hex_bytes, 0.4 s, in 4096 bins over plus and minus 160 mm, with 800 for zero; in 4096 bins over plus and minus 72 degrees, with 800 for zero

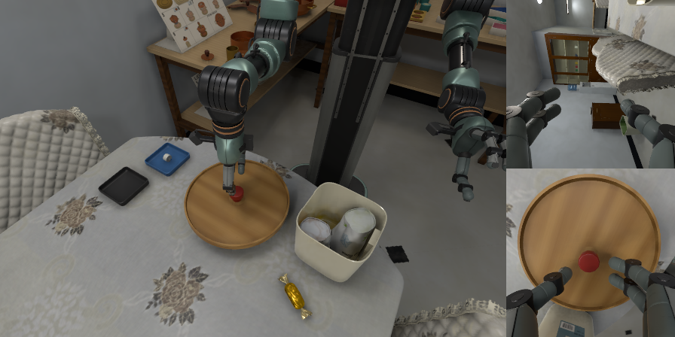R -50 489 403, 0 100 0, 12 0 99, 45, tips 0 -32 146, 12 30 146, -12 30 146. L 411 392 317, -28 4 -96, 1 100 4, 75, tips 0 47 145, 12 -46 147, -12 -46 147. Base. Camera 611, -1 75 66, 100 1 0

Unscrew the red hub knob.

7EF7CE9BF800800800B4D8008217F98007E28008007E37FF800800800800800800667800800800800800800800800800800800800
